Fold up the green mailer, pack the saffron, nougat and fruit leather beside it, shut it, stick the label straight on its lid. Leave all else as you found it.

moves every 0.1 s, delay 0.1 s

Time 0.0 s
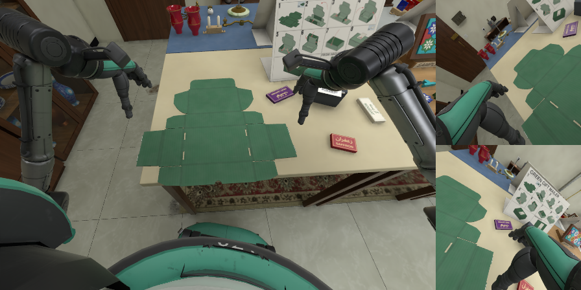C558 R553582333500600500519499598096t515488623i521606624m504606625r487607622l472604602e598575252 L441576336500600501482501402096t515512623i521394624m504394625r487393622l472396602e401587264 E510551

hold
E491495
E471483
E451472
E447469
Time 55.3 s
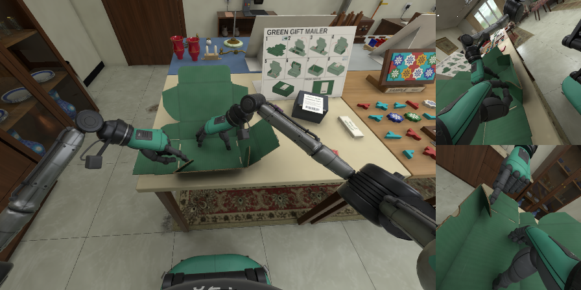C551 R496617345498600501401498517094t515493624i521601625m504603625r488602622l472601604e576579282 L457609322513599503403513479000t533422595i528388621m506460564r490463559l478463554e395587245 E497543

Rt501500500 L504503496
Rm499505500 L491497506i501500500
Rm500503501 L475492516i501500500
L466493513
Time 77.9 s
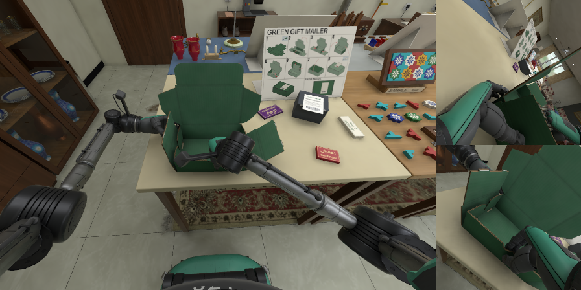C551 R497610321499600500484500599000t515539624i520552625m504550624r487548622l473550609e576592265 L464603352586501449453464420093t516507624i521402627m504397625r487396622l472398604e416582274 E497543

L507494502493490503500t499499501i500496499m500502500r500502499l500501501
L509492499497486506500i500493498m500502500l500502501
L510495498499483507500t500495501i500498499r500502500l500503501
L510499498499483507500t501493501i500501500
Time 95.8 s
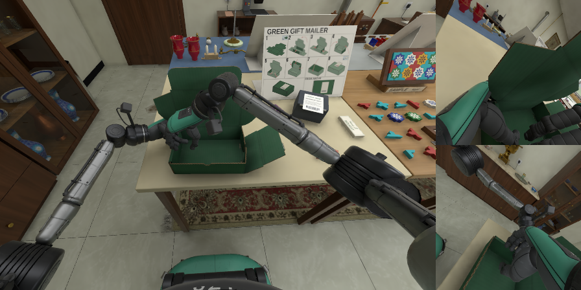C551 R477595327494600501400494503034t515522624i521571625m504571625r488572621l473575609e571573287 L471605351595524482488473404069t503500620i521416626m504415625r487415622l473413609e408592254 E497543

R523495503499500503500e521497493 L500497505483499499500t497498500
R524495503500500503500t500499500i500501500m500501500r500501500l500501500 L489495505487500499500t511497504i500501500r500499500l500499500
R524495503500500503500 L470494506494500499500t514489505i500504500m500502500
R523495503500500503500t500498500i500502500m500502500r500501500 L457493504498500500500t512497503i500499500m500499500r500500499
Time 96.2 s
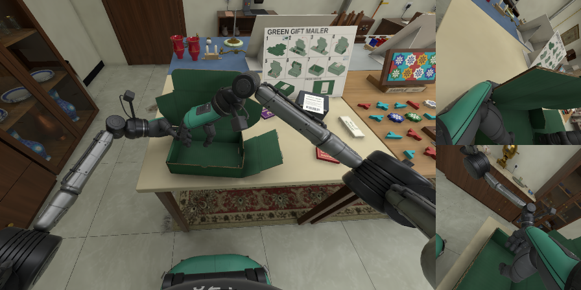C551 R487592328489599501401489503036t515521624i521572625m504572625r488573621l473575609e580573283 L466604354596519478488456411064t509495623i521418626m504416625r487414622l473412609e406588258 E497543

R522495502500499503500m500501500 L456490501t506496501m500499500l500501500
R523495502499500503500m500501500r500501500l500501500 L458489498i500499500m500501500r500501500
R524495503499500503500 L460488498t501494500i500503500m500503500
R524495503500500503500t500499500i500501500m500501500r500501500l500501500 L469490497504502501500t501499500i499500500m500501500
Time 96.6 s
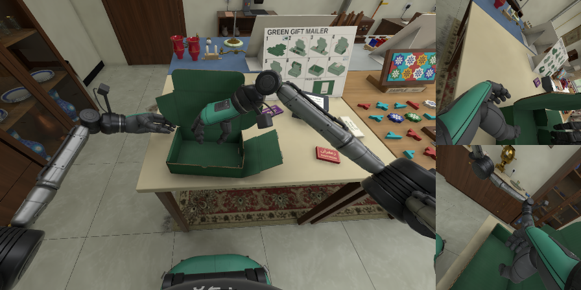C551 R497590329484599500401484502039t515520624i521574625m504574625r488574621l473576609e588573279 L447599354596519478489456411059t515491624i521417626m504417625r487415621l473413609e400584257 E497543

R524495503500500503500r500501500l500501500 L485493494511505502500i500499500m500499500
R524495503500500503500t500499500i500501500m500501500r500502500l500502500 L496496492516506504500t500501500m500499500l500501500
R524496502500500503500m500501500r500501500 L500497491518506504500
R524498502500500503500t501498500i500501500m500502500r500501500 L500497491518507504500r500501500
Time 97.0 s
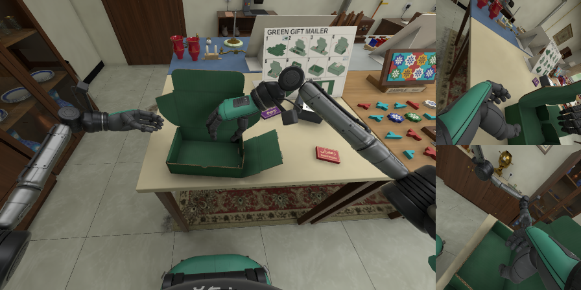C551 R507588331479598501402479502041t514519624i521575625m504575625r488576621l473578609e594572274 L443597350593529476483475405059t515491624i521416626m504416625r487415622l473414609e398585255 E497543

R524500502499500502500m500501500 L500496492517507504500
R524501502499500502500i500502500m500501500r500502500l500501500 L500496492517507505500t500499500m500501500
R524502502500500503500m500501500 L500497491517507505500
R525501502500500503500t500498500l500502500 L499497491518507504500t500497500i500501500r500501500l500501500
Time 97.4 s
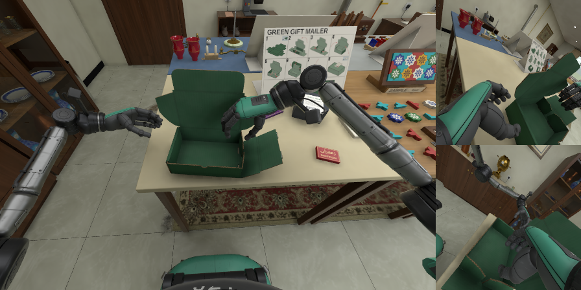C551 R517588331475597501403475502044t515518624i521577625m504576625r488577621l473579609e600571269 L443596347588542476474498403058t515490624i521416626m504417625r487416622l473414609e398586252 E497543

R525501501500500503500m500501500 L499497491518507504500t500499500
R524501501500500503500i500501500m500502500r500501500 L500496491517506504500e497502493
R524501502500500503500 L500496491517506504500
R524501502500500502500t500499500i500502500r500502500l500501500 L499496491517507504500m500501500
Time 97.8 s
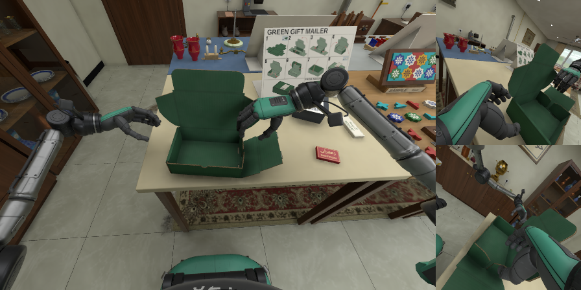C551 R528588332470595501405470502047t515516624i521578625m504578625r488578621l473580609e605570264 L442595343582553480465521409057t515489624i521417626m504417625r487417622l473415609e397587249 E497543

R524502502500500502500 L500496491517507504500
R525502502499500503500t500498500i500502500m500501500l499502500e509494491 L500497490517507504500t500498500i500501500r500501500
R524502501499500503500r500501500 L500497490518507505500t500499500
R524500501500500503500m500502500r500501500 L500497491518507505500t500498500m500501500l499501500
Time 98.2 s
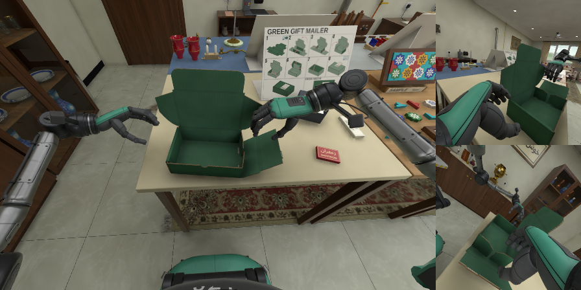C551 R537589332467594501406467502050t515515624i521579625m504579625r488580621l473582609e608568260 L442594340577562486455538419055t515488624i521418626m504418625r488417622l473415609e398588246 E497543

R524501501500500503500m500501500r500501500l500501500 L499497491517507504500t499500500
R525501502500500503500t500498500i500501500m500501500r500502500l500501500 L499497490517507504500i500501500r500501500l500501500
R525502502500500502500m500501500 L500497490517507504500
R524501501500500502500i500502500l500501500 L500497491517507504500
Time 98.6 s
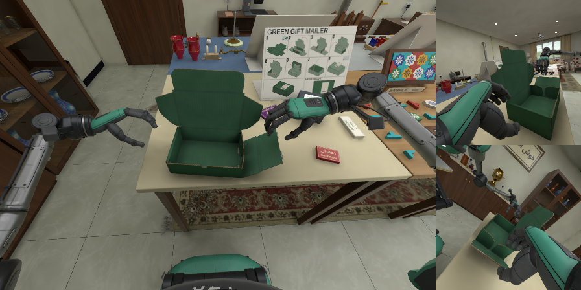C551 R549589333462593501407462502053t515513624i521580625m504581625r488582621l472583609e611567256 L442592336571570498443556439054t515488624i521419626m504419625r488418622l473416609e398590244 E497543

R524501501500500503500m500501500 L499497490517507504500
R524502502500500503500t500499500i500502500m500502500r500501500l500502500 L499497490517506504500t501499500i500501500m500501500l500501500
R524502502500500503500 L500497490518506505500
R521501501t500498500r500501500 L500498490517507505500t501497500i500502500r500501500
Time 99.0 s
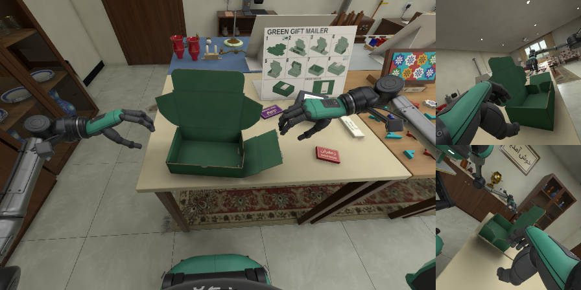C551 R559590333458591501409458502056t515512624i521582625m504583625r488582621l472585609e612566254 L441592332566574511434565461053t515487624i521419626m504419625r488418622l473417609e399591241 E497543

R517500501500500501500r500501500 L499497490517507504500t500499500i500501500
R510500500 L509498493512506506500t500498500i500501500m500501500r500502500l500502500
R504500500 L526500498503502511500t500493499i500504499m500503499r500502500
L538500502497499514500t500499500i500501500m500501500r500503500l500503500
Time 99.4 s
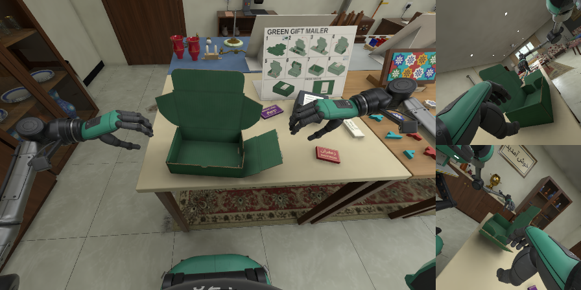C551 R564590333456590502410456502057t515510624i521583625m504583625r488583621l472586609e612566254 L444591330561577518427564477050t515485624i521421626m504420625r488420622l473418609e399591240 E497543

L542500503496498515500t500495500i500504500m500502500
L543501503495498515500t500499500i500502500r500502500l500503500
L542501503495498515500t500498500r500503500
R500500500500500501500 L539502504495497515500t500492499i500505500m500503500r500502500
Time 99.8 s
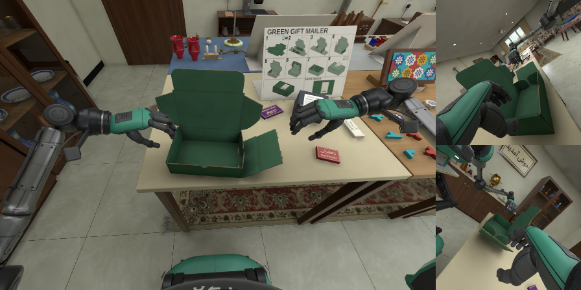C551 R564590334457590501410457502057t515510624i521583625m504583625r488583621l472586609e612566254 L461592331542590514415544472042t515481624i521425625m504422625r488423622l473421609e399589247 E497543

L534504507494496515500t500499500i500501500m500501500
L530506508494496515500t500503500i500499500m500502500
L529506508494496516500
L528506509494495516500
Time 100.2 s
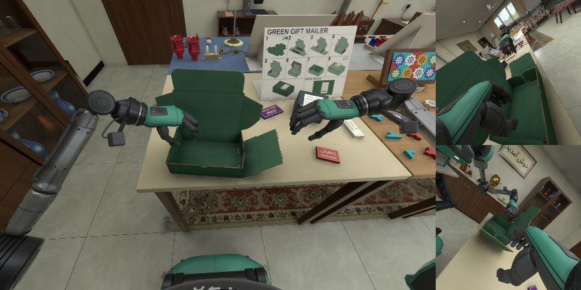C551 R564590334456590501410456502057t515510624i521583625m504583625r488583621l472586609e612566254 L476595333517598505408518465040t515480624i521425625m504425625r488424622l473422609e404586261 E497543

L528506509495495516500
L522505506496497512500
L511502503498498506500
hold
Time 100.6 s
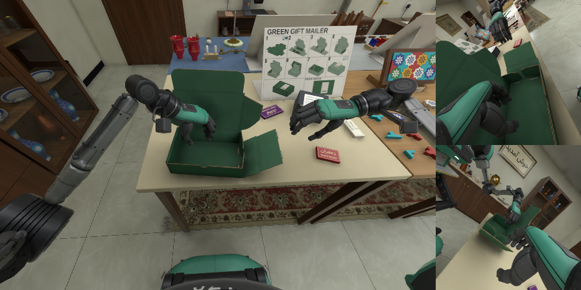C551 R564590334456590501410456502057t515510624i521583625m504583625r488583621l472586609e612566254 L484597336500600499408500460041t515481624i521425625m504425625r488424622l473422609e412582271 E497543

hold
hold
hold
R498514491500503503500t500499500i500502500m500501500r500501500l500501500e506499486 L498517498500502500500
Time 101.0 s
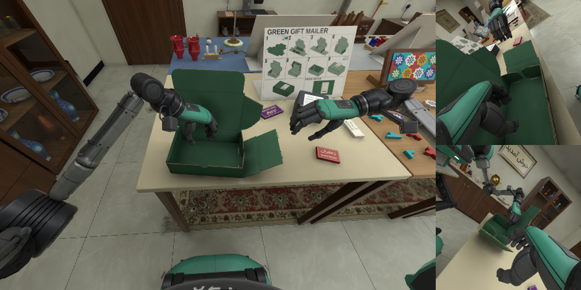C551 R564590334456590501410456502057t515510624i521583625m504583625r488583621l472586609e612566254 L485597336500600500409500459041t515481624i521425625m504425625r488424622l473422609e412583271 E497543

R496527483500507505500t500498500i500503500m500502500r500503500l500502500 L495535497500504500500
R495532478500509507500m500502500 L494543497500504500500
R493531480500508507500 L494540497501504499500
R481529489500505504500m500501500 L496533498
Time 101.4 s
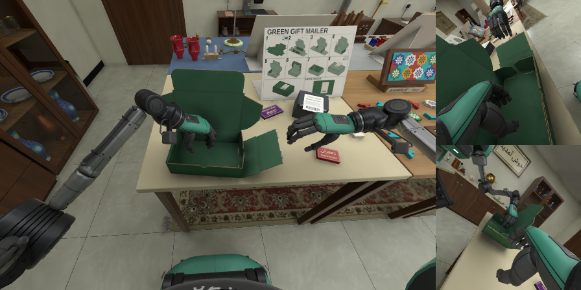C551 R562600327449586506415449511061t515509624i521585625m504585625r488586621l472588609e615568242 L483612335500600500407500464041t515481624i521425625m504425625r488424622l473422609e410587265 E497543

R468520498 L498525500500501500500
R461496502500500498500 L500513501
R462475504500500496500t500498500i500502500m500502500r500502500l500502500
R465471504499500495500t500497500i500503500m500503500r500503500l500503500e503491513 Lt499499501
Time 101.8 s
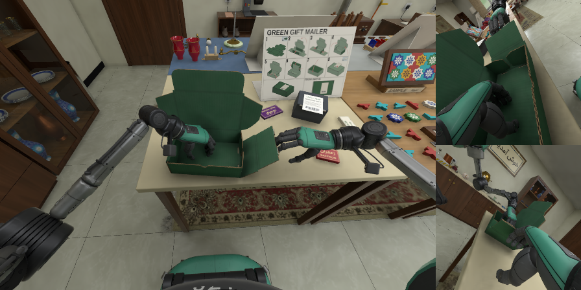C551 R548604326449586508415449513062t515509624i521585625m504585625r488586621l472588609e613571244 L482617336501600501406501465041t516483624i521426625m504426625r488424622l473422609e410587265 E497543

R467478504499500496500e500493515 Li499498501m500498501
R464485504499500495500m500502500 Lt499498501
R459488504499500494500m500505500 Li500497501m499498501
R457495504499500493500m500507500 Li500496501
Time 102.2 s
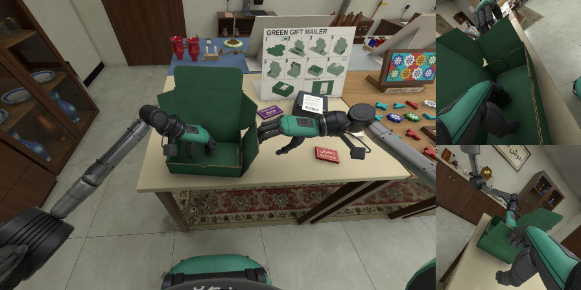C551 R531595328458590506411457514065t515506624i521588625m504583625r488589621l472591609e611570251 L482617336500600501406500465041t515483625i521427625m504426625r488424622l473422609e410587265 E497543

R461502504499499493500m500508500 L498513500t499497500i500495501
R468509503499499491500 Li500495501
R476513502498500488500m500507500 Lt499496500i500494501m500498501
R483515502498500484500i500507501
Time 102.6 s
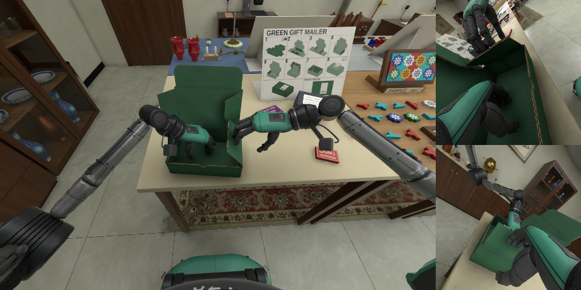C551 R519598329470595504406470514067t515506624i521586625m504590625r488589621l472591609e605572261 L482617336500600501406500465041t515483625i521427625m504425625r488424622l473422609e410587265 E497543

R489516502498500482500m500503501 Li501493501
R494515502498500481500i500503500 Lm500498501
R498514503497499482500t500502501i500500499m500499501r500497500l500498500 Lt499497499m500498500
R498512503498499486500i500498500m500496500 Li501493501
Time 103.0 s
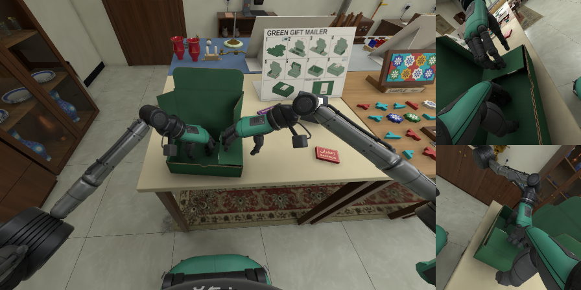C551 R516603329494600501401493515071t515506624i521590626m504592625r488589621l473590609e600572270 L482617336500600501406501465041t515482625i521426625m504425625r488424622l473422609e411587265 E497543

R496509503499498491500t500505500i500495500m500495500r500495500l500496500
R496508503499498493500i500495500m500495500 Lt499496500
R496509503499497493500i500496500m500495500r500495500l500496500 Li500492501
R496509503499497494500t500503500i500499500m501500500 Lm500500501
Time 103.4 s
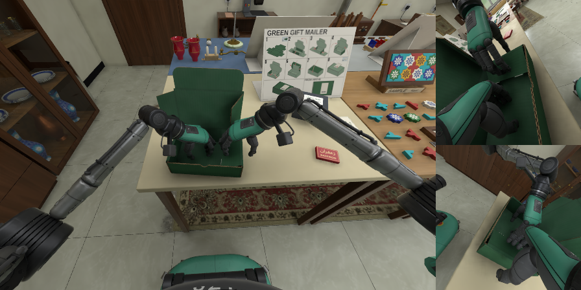C551 R516607329507600500401507512061t515511624i521585625m504587625r488584621l473585609e596572274 L482617336501600501406501465042t515482624i521426625m504424625r488424622l473422609e411588265 E497543

R496509503499498494500t500506500i500497500m500499500r500499500
R497508503499499493500
R497508503498500492500t500506500i500495500m500497500r500499500l500498500
R498508503499500493500t500505500i500495500m500496500r500499500l500497500 Li500492501m500501500
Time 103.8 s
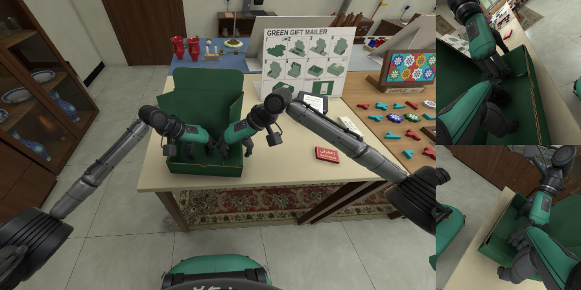C551 R514610330518598498402518510052t515517624i521582625m504585625r488581621l473583609e592572278 L482617336501600501406501465042t515482624i521426625m504424625r488424622l473422609e411587265 E497543

R498508502499500493500t500505499i500495500m500496500l500496500 Li500491501
R499507502499500494500t500504499i500496500m500496500r500499500l499496500
R500507502499500494500t500504500i500496500m500496500l499496500 Lm500502500
R500506502499500495500t500504500
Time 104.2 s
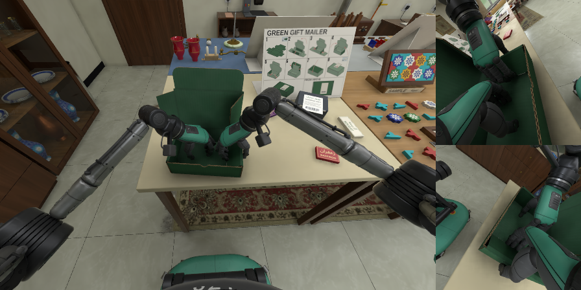C551 R514613330527596498404527510042t515521624i521577625m504580625r488580621l472577609e589572280 L482617336501600501406501465042t515482624i521426625m504424625r488424622l473422609e411587265 E497543

R500506502499500496500t500505500i500497500m500497500l500498500 Lt498496500
R501505502t501506499i500496500m500497500r500499500l500497500 Li501490501m501502500
Rt501508499i500496500m500497500
R502503502t501509498i500495499m500497499r500499500l500498500
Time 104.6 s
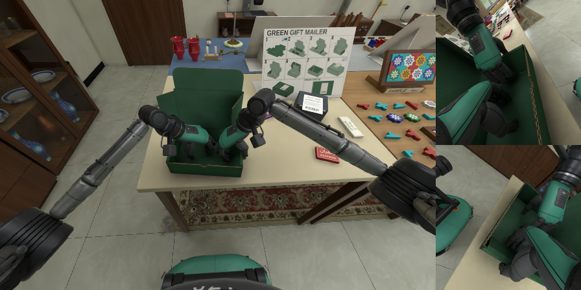C551 R514614330530595497405530510037t515523624i521574625m504577625r488579621l472575609e588572281 L482617336501600501406501465041t515481625i521426625m504425625r488424622l473422609e410587265 E497543

Rt500510498i500495499m500497499r500499500l500498500
R502501502499500499500t500510498i500494499m500497500l500498500
Rt500510498i500494499r500498500 Li500490500
R501500502t501511498i500493499m500497500l500498500 Lm499500500
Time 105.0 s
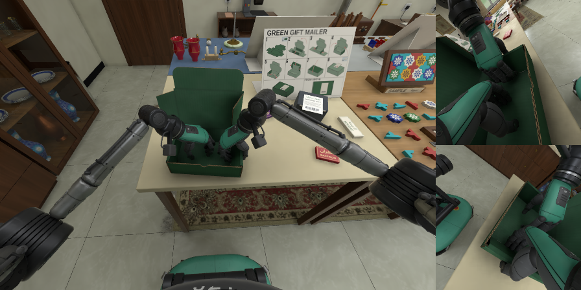C551 R515614330531595497405531510030t515528623i521571625m504573625r488578621l472572609e588571281 L482617336500600501406501465041t515481625i521425625m505426625r488424622l473422609e410587265 E497543

R501499502t501512497i500492499m500497499r500498500l500498500
R502499502t501513497i499491499m500496499r500498500 L500513500
R502498502t501513496i499490498m500495499r500498500l500498500 Lt498497499i501494501
R501498502500500500500t501514496i499489498m500494499r500498500 Lm500499500
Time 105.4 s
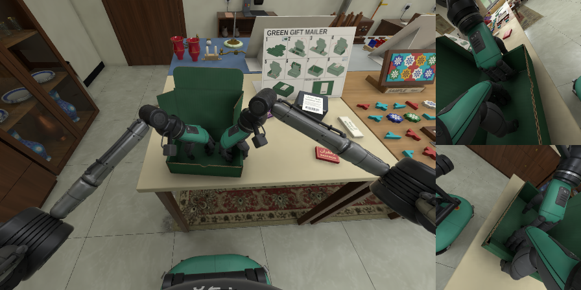C551 R516613330531595497405531509027t515530623i521571625m504573625r488576621l472570609e589571281 L482617335500600501406500465042t515481624i521422625m504426625r488424622l473422609e411587265 E497543

R501497502t501515495i500488497r500498500l500498500 Li501495501
R502496502t501516495i500488497m500493498r500497500
R502494502t502517494i500487497 Lt500495500i500500501m500501500
R502494502t502518494i500486497m500492498r500497500l500499500 Lt500490499i500505500m500502500
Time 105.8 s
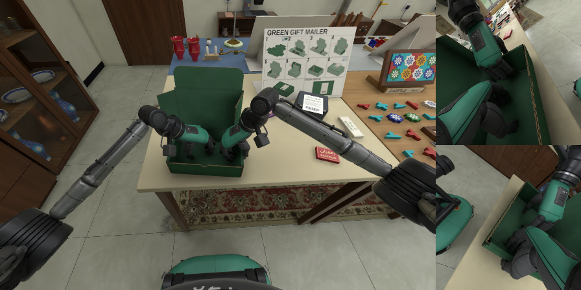C551 R516613329530595497405530510024t515532623i521570625m504572625r488573621l472568609e589571280 L482617336501600501406501465043t515482624i521422625m504425625r488424622l473422609e410587264 E497543

R501495501 Lt501484497i500508499m500504499
R501495501t502519493i499485496m500491498r500497499l500499500 Lt501483497i500508499
Rt502520492i499484495m500490497r500497499l500498500 Lt501487498m500501500
R500496501t502520492i499483495 Lt500501500m500499500
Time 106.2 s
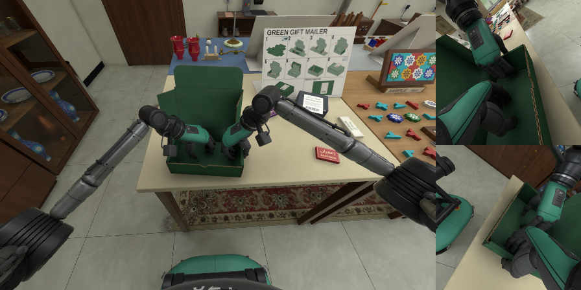C551 R517611329530595497405531509018t515535623i521567625m504569625r488569621l472567609e589570280 L483618336502600501406502465024t516467622i521426624m504429624r488424622l473422609e410588264 E497543

Rt502520491m501491497r500498500l500498500 Lt499515503i500499501m500495501
Rt502521491i499485495 Li500498502
Rt502522491i499485496m500494499r500498500l500498500 Lt499515503m500495502
Ri500487496r500498500l500498500 Lt499515502m500497501
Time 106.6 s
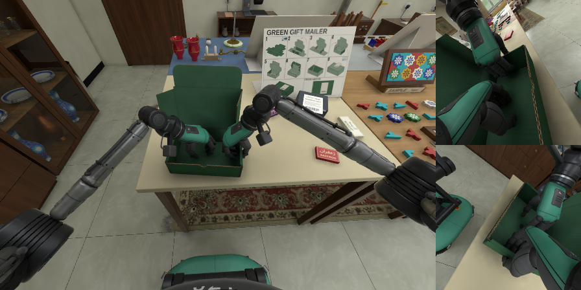C551 R517611329531595498405531510007t515540621i520561624m504562623r488567621l472565609e589570280 L482618336502600501406502465031t516473623i521427625m504425625r488424622l473422609e410588264 E497543

Rt503521490i500485495m500495499r500498500l500498500 Lt499515502i500496501
Rt503523489i500483494m500493498r500498500l500497500 L497510498t499516502
Rt503524489r500498500 L495495499499499502500t499516502i501495501
Rr500498500l500498500 L494478499499497501500t499515501i501495501
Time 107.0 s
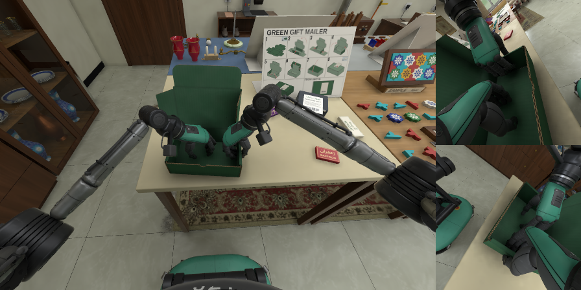C551 R517611329531595498405531510006t516540622i522560624m504561623r488565621l473562609e589570280 L482617335501600501406501465040t515480624i520426626m504424625r488424622l473422609e410587264 E497543

Rt503525488m501493498r500498500l500498500 L497464499499492497500t500502500i501498500m500501500
Ri498483494r500498500 L500461495499488494500t500493499i500502499
L501463493499486492500t500492499
L502467492499485492500t500497499i499503499
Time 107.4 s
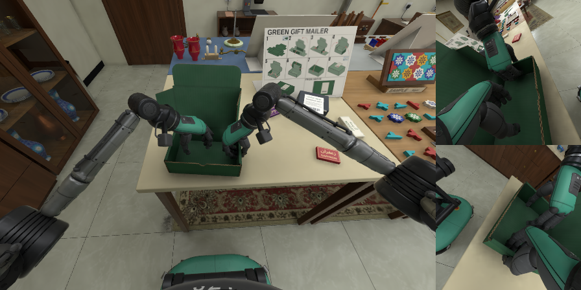C551 R517610329530595497405530510006t515540622i521560625m505561624r488562621l473560609e589570280 L481603334507600500412506453047t515486625i521424626m504424626r488424622l473422609e408586263 E497543

R500502500m500492497r500498500 L507479488501485491500t500498500i499500500
L513491482502486490500i500499500m500499500r500499500l500499500
R500503500 L515497479503486489500t500499500
R500504500 L516498478503486489500t500501500i500498500r500498500l500498500
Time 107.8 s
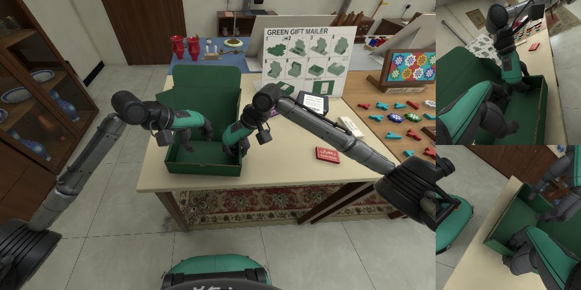C551 R517610329530595498405530510006t515540622i520560625m504561624r488561621l473559609e589570280 L486595328520598504426518436043t515483624i521424625m504424626r488424622l473422609e407591255 E497543

R500504500t503526487r500498499 L516498478503486489500i500499500r500499500
R501504500 L516497479502486489500i500499500m500499500r500499500
R501505500 L516498479502486489500i500499500
R501506500 L518498480503486489500
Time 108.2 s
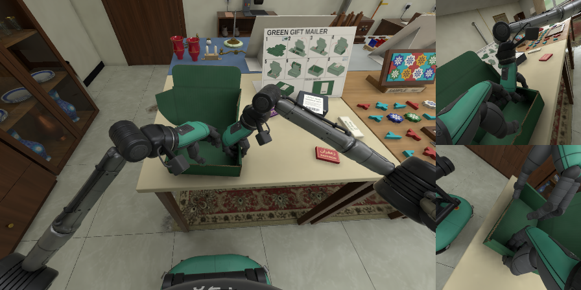C551 R517611330530595498405530510005t515540623i520559625m504560624r488560620l473559609e589570280 L494594318536592515448533421046t515484624i521423625m504423626r488422622l473420609e410597241 E497543

L524500485502486493500
L531502491501485498500
L534503495500485500500
L533504496500486500500e542511496
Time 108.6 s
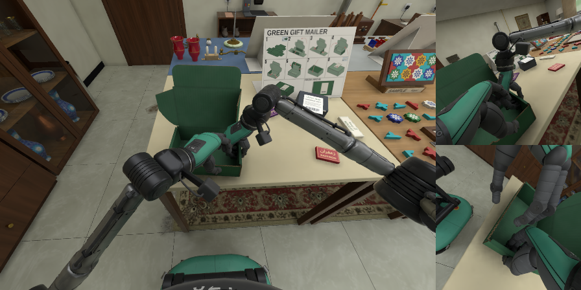C551 R517611330530595498405530510005t515539623i520559625m504560624r488560620l473559609e589570280 L504594313538589524466538414046t515484624i521422625m504422626r488422622l473420609e425604232 E497543

L528510497500491500500e522505502
R501506500 L520516499e507501502
R501508500m500492496r500499500 L510516500e500500498
R501509500 L504513500e498500496
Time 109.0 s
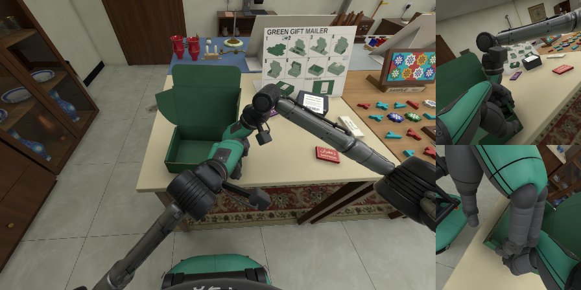C551 R517611330530595498405530510005t515539623i520559625m504560624r488560620l473559609e589570280 L515599312535589528475538411046t515484624i521422625m504422626r488422622l473420609e431605232 E497543

R501509500 L500508501
hold
hold
hold
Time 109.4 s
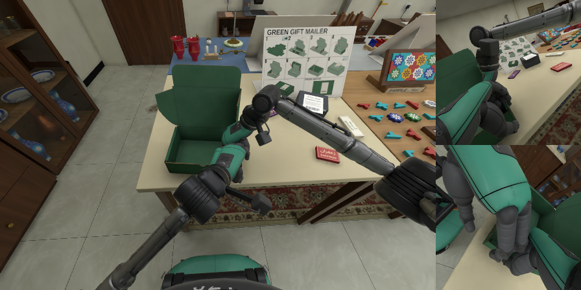C551 R516611330530595498405530510005t515539623i520558624m504559623r488560620l473559609e589571280 L515601312535589528475538411046t515484624i521422625m504422626r488422622l473420609e430605231 E497543

hold
Rt503527487i500487494
L500500503
hold
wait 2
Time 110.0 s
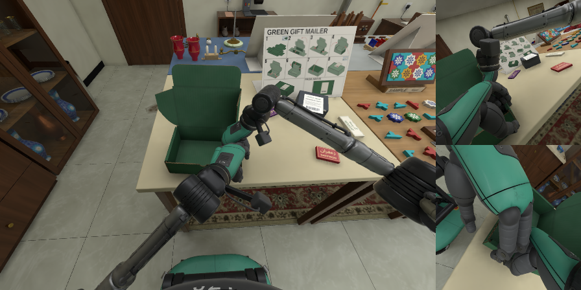C551 R516611330530595498405530510005t515539623i521558624m504559622r488560620l473559609e589571280 L515601312535589528475538411046t515484624i521422625m504423626r488422622l473420609e430605232 E497543

R502509500t502521491i500490497m500495498 L500506501
Rt502517494i500492498m500496499r500501501 L500511501
R502510500t501514495i500494499m500497499 L500514501
R502510500t501513496i499495499 L500516501
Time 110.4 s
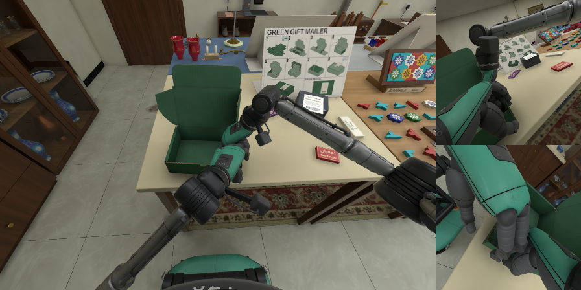C551 R517612330530595498405530510006t514537623i521558624m504559622r488561621l473559609e590571280 L515603312536588530475540412047t515484624i521422625m505421624r488422622l473420609e430605231 E497543

R502510500t501512496i499496499m501498500r500499500 L500516502
Rt502511497i500497499m501499500 L501515502
Rt502510497m500499500
Rt502511497r500499500 Lm498503502
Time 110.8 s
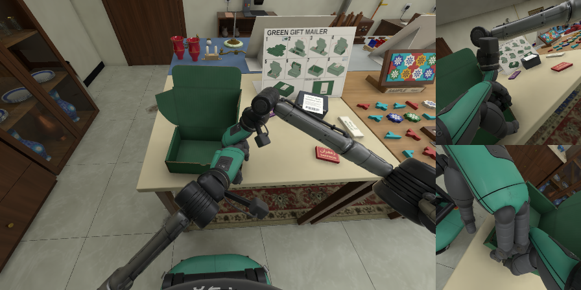C551 R517613330530595498405530510006t514537624i521558624m504559623r488560621l473559609e589571280 L515604312536588531475541412047t515484624i521422625m505420623r488422622l473420609e429605229 E497543

Lm498503503
Rt502510497i499497500 Lm498504503
R502505500499499500500
R502504501499499502500t502507498i500498499m500499500
R502504501499499502500t501502499i501499499 Lm498504503
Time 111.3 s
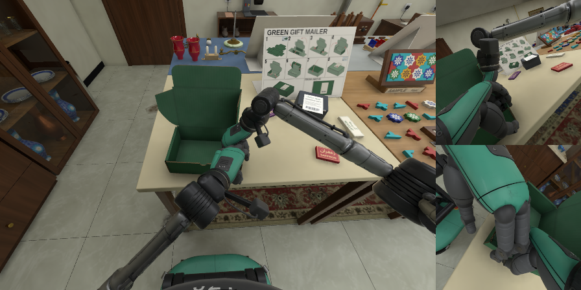C551 R517613330529596498405530509007t514537624i521559625m504559623r488560621l473559609e590571280 L515604312536588532475542413047t515484624i521422625m504421624r488422622l473420609e429605229 E497543

R501503501499499502500t501500500i501500499m501500500 Lm498504503
R501502501499499503500t500499500m500501500r500501500l500501500 Lm498505503
R501501501500499503500 L500511502
R502498502500499504500t500499500i500501500m500502500r500502500l500502500 L500493502m499504503
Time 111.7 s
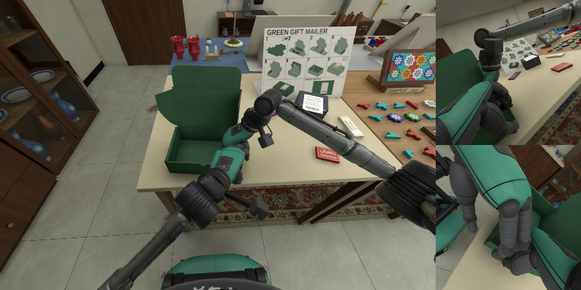C551 R516613330526597499404526507009t514536624i522559624m504560623r488560621l473560609e591572278 L515603312536588532475542413047t515484624i521422625m504421625r488422622l473420609e429605230 E497543

R502496502500499506500t500498500i500503500m500503500r500503500l500503500 L497475503e504498523
R501494501500500506500t500493500i499507501m500506501r500506500l500508500 L484473504497506501500m500503501e484494525
R501494500500500506500t501495500i499504501m500504501r500504500l500506500 L470484503499512501500m501499498e462489516
R500494499500500506500t501493501i500505501m500505502r500505500l500507500 L462492503499514500500m501497498e450484508
